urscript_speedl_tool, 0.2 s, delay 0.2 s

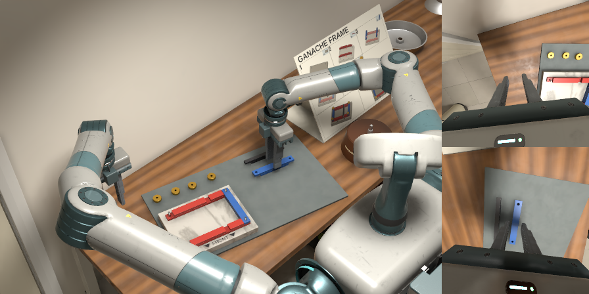R 115 1365 1298, 0 100 0, 46 0 -89, 32. L -333 1277 1063, 0 100 0, 81 0 59, 38. Base. Camera 1413, -2 71 70, 100 3 0

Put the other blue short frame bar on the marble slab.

speedl(in_tool([-0.001, 0.000, 0.028, 0.00, 0.00, 0.00]), a=5) # right
rq_move(191) # right
speedl(in_tool([0.000, 0.000, 0.000, 0.00, 0.00, 0.00]), a=5) # left
rq_move(180) # left
set_base([0.000, 0.000, 0.00])
